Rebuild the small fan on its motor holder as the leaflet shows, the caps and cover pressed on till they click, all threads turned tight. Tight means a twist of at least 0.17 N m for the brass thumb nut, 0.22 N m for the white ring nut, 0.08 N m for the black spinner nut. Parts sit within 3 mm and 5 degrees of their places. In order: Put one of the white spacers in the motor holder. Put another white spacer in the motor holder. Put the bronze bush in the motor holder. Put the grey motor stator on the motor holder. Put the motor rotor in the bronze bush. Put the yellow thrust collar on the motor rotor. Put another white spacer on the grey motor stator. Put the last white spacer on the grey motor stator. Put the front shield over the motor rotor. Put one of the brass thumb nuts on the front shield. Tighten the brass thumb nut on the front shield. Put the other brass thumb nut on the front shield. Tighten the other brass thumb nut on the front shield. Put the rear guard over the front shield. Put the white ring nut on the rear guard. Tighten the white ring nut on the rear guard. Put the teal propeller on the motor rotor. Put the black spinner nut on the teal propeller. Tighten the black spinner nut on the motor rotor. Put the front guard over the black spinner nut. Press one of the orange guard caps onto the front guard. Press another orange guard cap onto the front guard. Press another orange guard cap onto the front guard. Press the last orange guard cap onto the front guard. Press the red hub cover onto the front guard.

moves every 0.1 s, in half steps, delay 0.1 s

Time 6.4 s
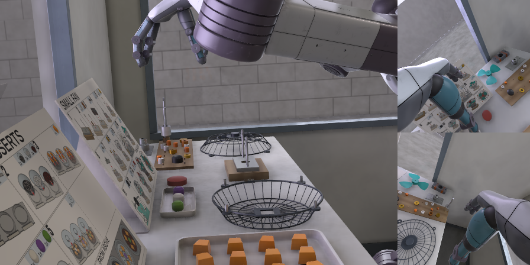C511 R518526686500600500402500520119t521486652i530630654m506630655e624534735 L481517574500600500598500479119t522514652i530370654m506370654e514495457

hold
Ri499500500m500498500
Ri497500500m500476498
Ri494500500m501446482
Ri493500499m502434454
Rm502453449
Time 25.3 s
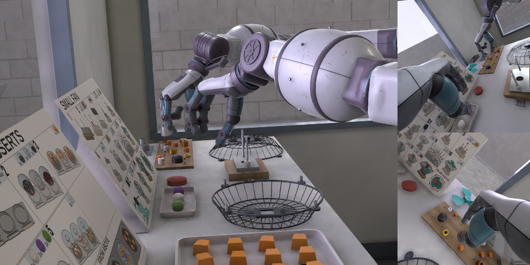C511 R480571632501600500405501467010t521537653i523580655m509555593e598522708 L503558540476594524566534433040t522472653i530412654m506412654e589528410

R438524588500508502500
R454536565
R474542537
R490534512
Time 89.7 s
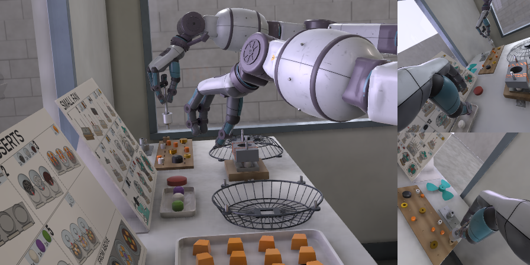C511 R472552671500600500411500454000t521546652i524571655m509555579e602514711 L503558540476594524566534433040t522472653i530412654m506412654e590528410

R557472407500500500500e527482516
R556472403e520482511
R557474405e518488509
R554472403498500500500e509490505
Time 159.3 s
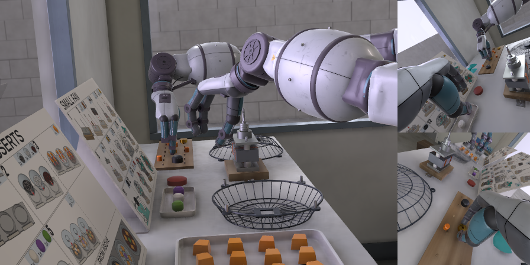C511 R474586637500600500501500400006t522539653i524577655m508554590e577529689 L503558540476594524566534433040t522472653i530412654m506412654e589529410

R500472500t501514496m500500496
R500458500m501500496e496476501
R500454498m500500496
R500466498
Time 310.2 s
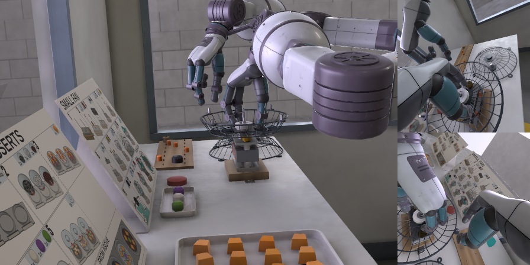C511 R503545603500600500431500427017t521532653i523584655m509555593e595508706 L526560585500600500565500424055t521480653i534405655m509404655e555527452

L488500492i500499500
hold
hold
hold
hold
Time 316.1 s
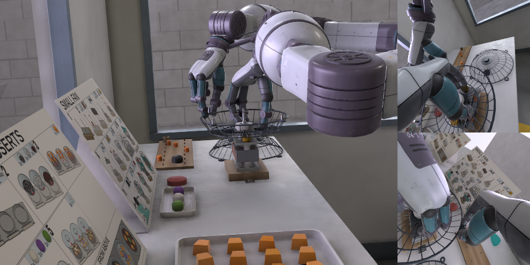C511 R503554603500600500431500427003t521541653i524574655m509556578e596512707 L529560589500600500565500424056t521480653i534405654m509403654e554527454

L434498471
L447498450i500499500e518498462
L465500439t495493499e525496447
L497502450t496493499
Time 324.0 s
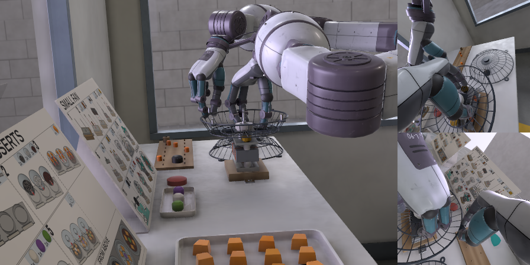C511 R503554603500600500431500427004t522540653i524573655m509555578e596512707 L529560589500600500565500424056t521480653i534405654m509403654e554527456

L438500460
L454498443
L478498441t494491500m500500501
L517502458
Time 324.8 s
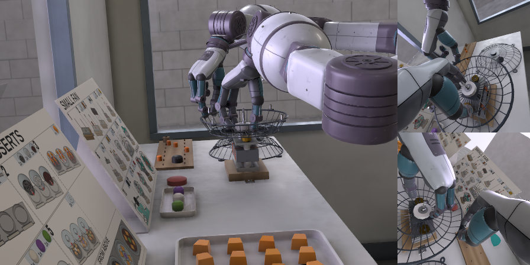C511 R503554603500600500431500427004t522540653i524573655m509555578e596512707 L526560580500600501565500424059t521480653i534398655m509403655e557527448

L520500559i500504500m501504499
L485500541i500501500
L454498518t500501500
L438500484
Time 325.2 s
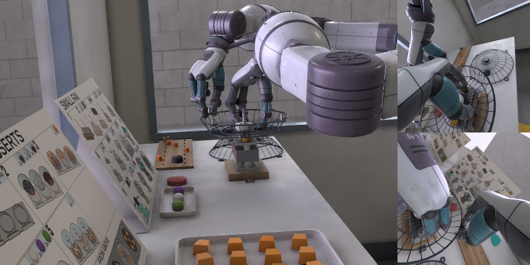C511 R503554603500600500431500427004t522540653i524573655m509555578e596512707 L529560589500600500565500424055t521480653i534404654m509404655e553527456

L440500460e513498471
L455500441t497496500e522496454
L478498441t494491500e526498449
L517500458e521502460
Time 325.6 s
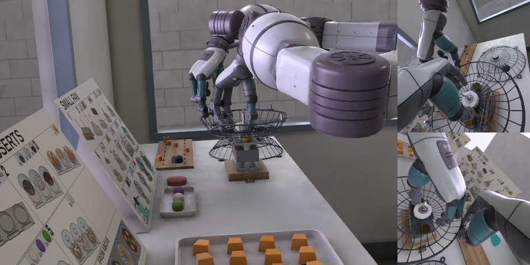C511 R503554603500600500431500427004t522540653i524573655m509555578e596512707 L518560582501600500565500424058t522482653i534404654m509404655e557527449

L546500482t500499500e514500475
L564502515e498498502
L559500538
L530502542
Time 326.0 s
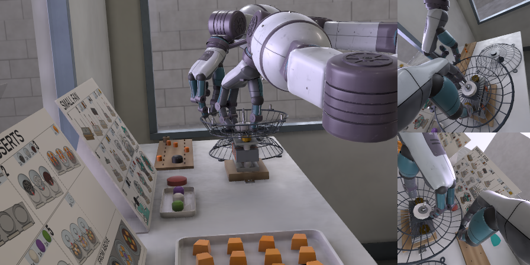C511 R503555603500600500431500427004t522540653i524573655m509555578e596512707 L526560580500600501565501424059t521480653i534398655m509403655e557527448

L489500528i500504500
L471500509i500501500m500505499
L477500496
L488500492i500499500m499500500
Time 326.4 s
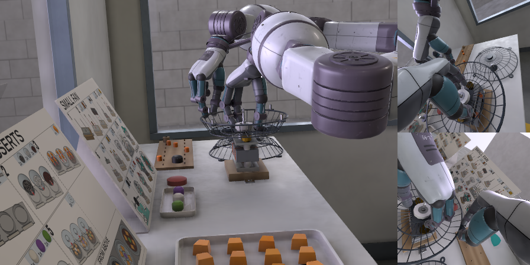C511 R503555603500600500431500427004t522540653i524573655m509555578e596512707 L525561584500600500565500424055t521480653i534404655m509404654e556527451

Lm500499500
hold
hold
L500500500500472500500
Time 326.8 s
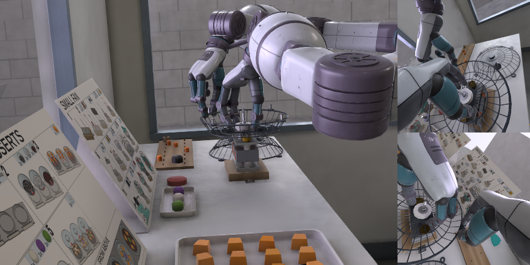C511 R503554603500600500431500427004t522540653i524573655m509555578e596512707 L524561584500600500565500424056t521480653i534404655m509404654e556527451

L502498498500444500500
L502498500500430502500e482482538
L502498502498432502500
L500498502498454502500
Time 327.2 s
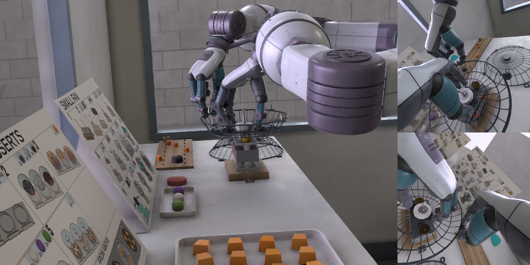C511 R503554603500600500431500427004t522540653i524573655m509555578e596512707 L524560583500600501590500456056t521480653i534404655m509403654e553525457

hold
hold
hold
hold
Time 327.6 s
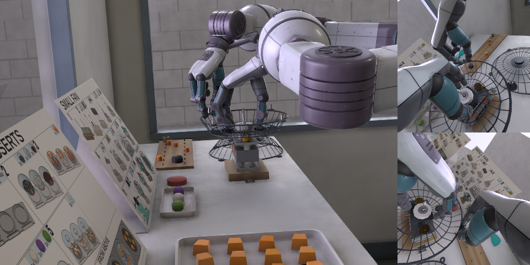C511 R503554603500600500431500427004t522540653i524573655m509555578e596512707 L524560583500600500593500464056t521480653i534404655m509403654e552524459

Lt500496500i500503500m500503500
Lt500495500i500505500m500505500
Lt500495500i500505500m500505500
Lt500495500i500505500m500505500
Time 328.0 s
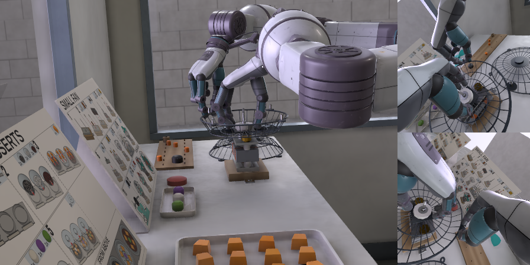C511 R503554603500600500431500427004t522540653i524573655m509555578e596512707 L524560583500600500593500464049t521476653i534407655m509407654e552524459

Lt500496500i500505500m500505500
Lt500496500i500505500m500505500
Lt500496500i500505500m500505500
Lt500500499i500505500m500505500
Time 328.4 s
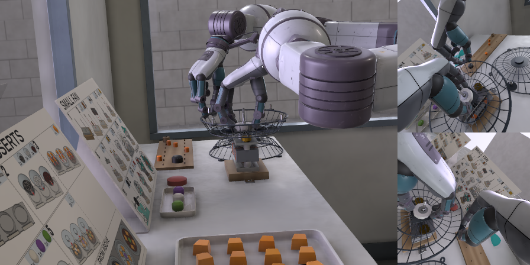C511 R503554603500600500431500427004t522540653i524573655m509555578e596512707 L524560583500600500593500464038t521472654i534414655m509414654e552524459

Li499500500m500505500
Lt500498500i500501500m500500499
Lt501489499i499504499m500502499
Rt500511497 Lt501483497i499508498m500505498
Lm500506498
Lt501484496i499509498m500507498
L500500500
hold
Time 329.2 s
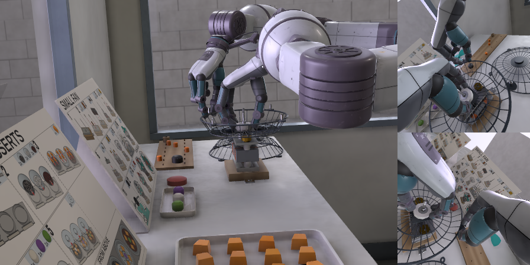C511 R503554603500600500431500427004t521540653i524573655m509555578e596512707 L524560583500600500593500464034t521470653i533415655m509417654e552524459

Lt501483496
L500500500500502500500i499509498m499507498
L500500500500516500500
L500500500500534498500t502481496i499510498m500508498
L500500500500552498500t502479495i499511497m500508497e516504463
L500500500500562500500t500479495i499512497m500508497
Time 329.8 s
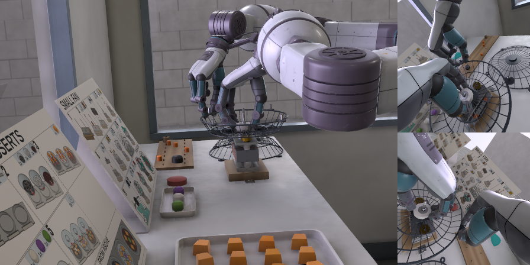C511 R503554603500600500431500427004t521540653i524573655m509555578e596512707 L524560583500600499584500446033t524470653i533415655m508418654e554525455

L500500500502568500500
L500500500502568500500t496479495
L500500502502568498500
L502500502502568500500t492480494e505510493
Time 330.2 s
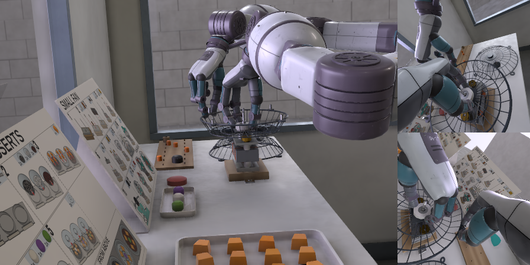C511 R503554603500600500431500427004t521540653i524573654m509555578e596512707 L524560583500600499552500415032t529469653i534414655m507418654e556527450

L502500502502562500500
L496498499500548500500
L494500499500530498500t489481494i499509498m501509497
hold
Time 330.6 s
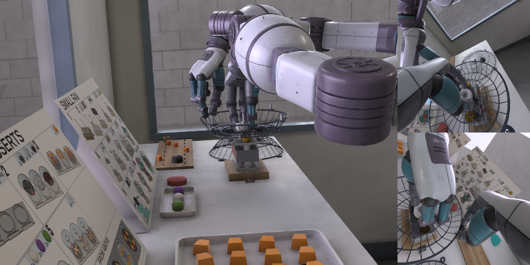C511 R503554603500600500431500428004t521540653i524573654m509555578e596512707 L525560584500600500523500403031t530468653i533417654m508417654e556529450

L495498497t485480494
hold
Lt483480494
Lt493491498i500505499m501504499
Lt501500500i500501500m500501500
Lt500501500i500499500m500499500
hold
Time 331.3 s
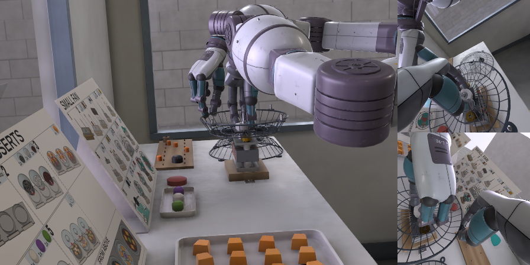C511 R503554603500600500431500428004t521540653i524573654m509555578e596512707 L524560584500600501521500402033t533470653i534416655m508417654e556529451

Lt498500500i500499500m500499500
Lt498501500m500499500
Lt497505500i499496500m500495500
Lt493509500i499491500m500489500
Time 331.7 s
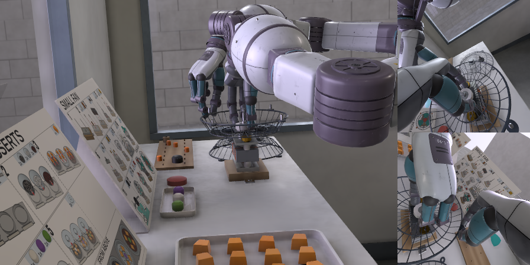C511 R503554603500600500431500427004t521540653i524573654m509555578e596512707 L524560583500600500520500402038t531472653i534413655m508414654e556529451

Lt490510500i500490500m501491500
Lt493505500i500495500
Lt496500500
Li500501500
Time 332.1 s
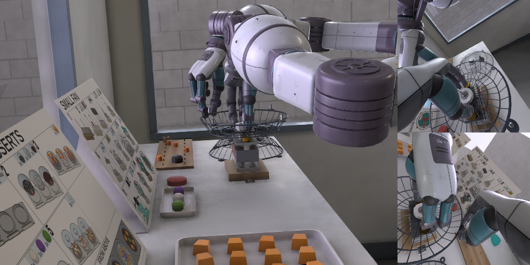C511 R503554603500600500431500427004t521540653i524573654m509555578e596512707 L524560583500600500520500402054t522479653i533405655m509405654e556529451

Lt499499500
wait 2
Rt501506499i501495499
Rt500499500i500499500
Ri500501500
hold
Rt500499500i500501500
hold
Rt500495500i499505500m500500501
Rt500492500i498509500m500500502
Rt500494500i499509500m500499508
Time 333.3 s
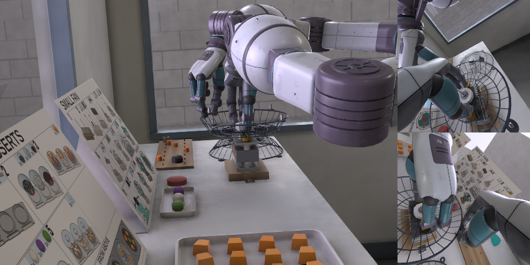C511 R503554603500600500431500427013t521534653i523580655m509555579e596512707 L524560583500600500520500402053t522479653i533405655m509405654e556529451

Rm500499506
Rm500499510
hold
R500490500m499500506
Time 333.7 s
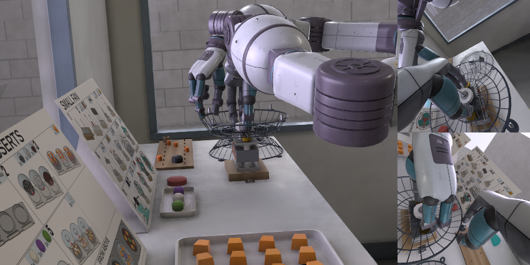C511 R503554603500600500431500427018t521531653i523585655m509554590e596512707 L524560583500600500520500402053t522479653i533405655m509405654e556529451

R500472500e500480498
R500458500e500476498
R500454500
R500470500
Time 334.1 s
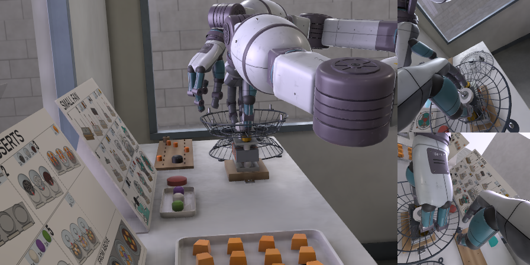C511 R503549603500600500431500427019t521531653i523585655m508554592e596509707 L524560583500600500520500402053t522479653i533405655m509405654e556529451

R498482500
R500496500500500498500
hold
hold
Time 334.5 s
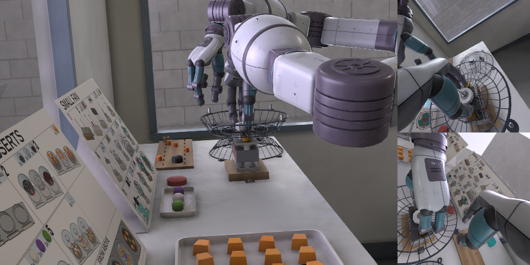C511 R503545603500600500431500427019t521531653i523585655m508554592e595508706 L524560583500600500520500402053t522479653i533405655m509405654e556529451

R500516500
R500528500
R500534500
R500528500
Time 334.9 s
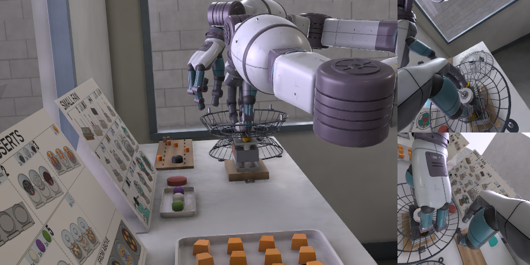C511 R503550603500600500431500427019t521531653i523585655m508554592e595510706 L524560583500600500520500402053t522479653i533405655m509405654e556529451

R500526500
R500524502
R500516502
hold
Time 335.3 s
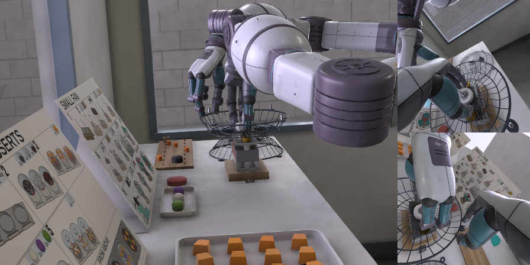C511 R503554603500600500431500427019t521531653i523585655m508554592e595511707 L524560583500600500520500402053t522479653i533405655m509405654e556529451

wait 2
Rt500504500i500496500
Rt500505500i500494500
hold
Rt501504500i501494500
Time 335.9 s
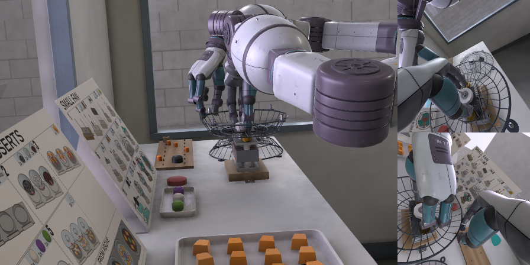C511 R503554603500600500431500427012t521535653i523581655m508554592e596512707 L524560583500600500520500402053t522479653i533405655m509405654e556529451

Rt501504500i501494500
Rt500504500i500494500
Rt500504500i501494500
Rt500504500i500499500
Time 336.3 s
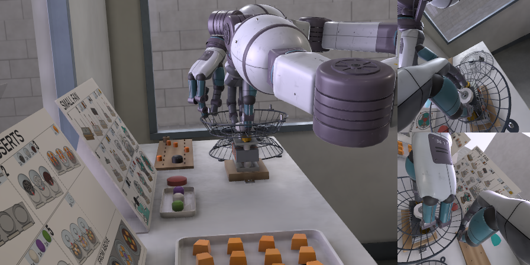C511 R503554603500600500431500427005t521539653i524575656m508554592e596512707 L524560583500600500520500402053t522479653i533405655m509405654e556529451

Rt500502500i501496499
Rt500506498i501492497m501500498
Rt501510497i502487496m501500496
Rt501511497
Rt501511497i502487496m500500496
Rm500500496
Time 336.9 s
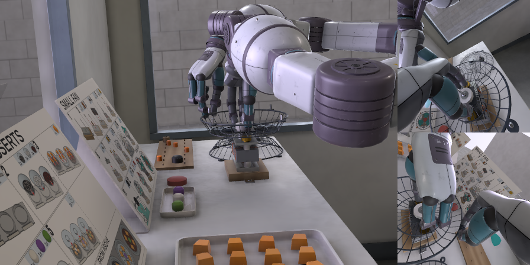C511 R503554603500600500431500427003t521540653i524573655m509554588e596512707 L524560583500600500520500402053t522479653i533405655m509405654e556529451

Rm500500496
Rm500500496
hold
Rm500500496 L500500500500496500500
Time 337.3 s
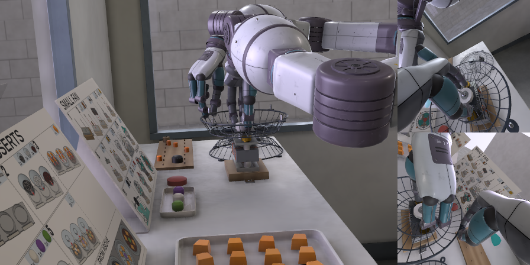C511 R503554603500600500431500427003t521540653i524573655m509554583e596512707 L524560583500600500520500402053t522479653i533405655m509405654e556529451

L500500502500478500500
L500502502500456500500
Rm500501498 L502500502500434500500
L502500500500420500500e497474505
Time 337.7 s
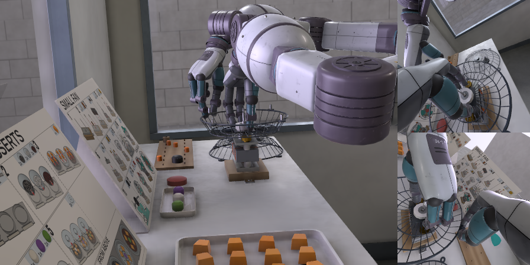C511 R503554603500600500431500427003t521540653i524573655m509555580e596512707 L524560583501600500545499411053t522479653i533405655m509405654e556528450

L502500500500414502500
L502500502498414502500
R500500500 L502500502498424502500
L500500502498438502500e479484544
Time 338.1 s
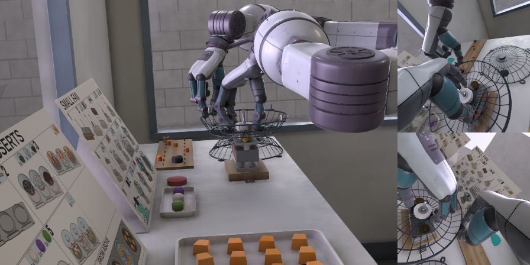C511 R503554603500600500431500427004t521540653i524573655m509555579e596512707 L524560583501600500583499445053t522479653i533405655m509405654e555525453

L500500500498464502500
hold
hold
hold
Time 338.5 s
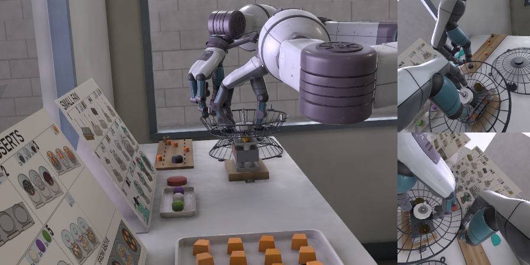C511 R503554603500600500431500427004t521540653i524573655m509555579e596512707 L524560583500600500593500464053t522479653i533405655m509405654e552523459

Lt500496500i500504500m500503500
Lt500495500i500505500m500505500
Lt500495500i500506500
Lt500496500i500506500m500505500
Lt500496500i500506500m500505500
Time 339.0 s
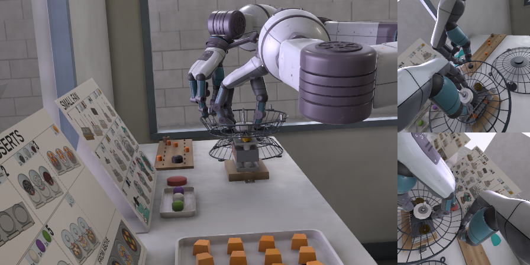C511 R503554603500600500431500427004t521540653i524573655m509555579e596512707 L524560583500600500593500464044t522474653i533411655m509410654e552523459

Lt500501500i500506500m500505500
Lt500501500i500506500m500505500
Li500501499m500505500
Li500500499m500505500
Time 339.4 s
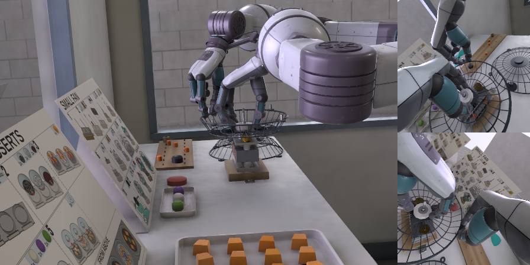C511 R503554603500600500431500427004t521540653i524573655m509555579e596512707 L524560584500600500593500464038t522475654i534416655m509416654e552522459

Lt500494499i500505499m500501499
Lt501485497i499510499m500505498
Rt502512497 Lt502477494i499513497m499509496
Lt501482496i499510497m499507497
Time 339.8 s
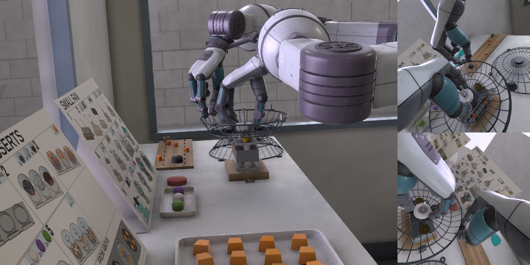C511 R503554603500600500431500427004t522540653i524573655m509555579e596512707 L524560584500600500593500464034t522472653i534418655m509417654e552523459

Lt501484497
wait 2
L500500500500516500500
L500500500500534500500
L500498500500552500500t501483497i498510498
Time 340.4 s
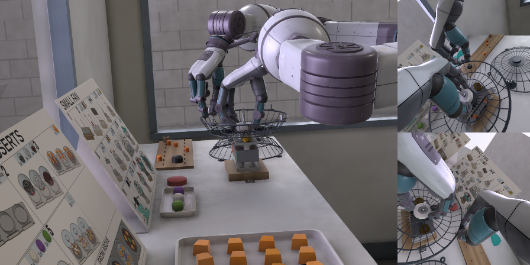C511 R503554603500600500431500427004t522540653i524573655m509555579e596512707 L524560584500600500589500454034t523472653i534417655m508418653e553523457

L500498500500562500500t499480495i498512497m501507498e518508460
L502498502502568500500t499479495i498514497m501507498
L502500502502568498500t499478495i498516496
L505500503502568498500t497479494
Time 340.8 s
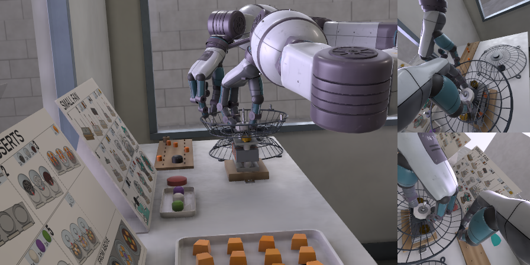C511 R503554603500600500431500427004t522540653i524572655m509555579e596512707 L523560583499600499562500421033t527471653i533415655m508421653e556525450

Ri502489497 L505500503502568498500t494479494i499518495e505512493
L507500503502562498500
L507500503502552498500t489479494i498518495
L509500505500534498500
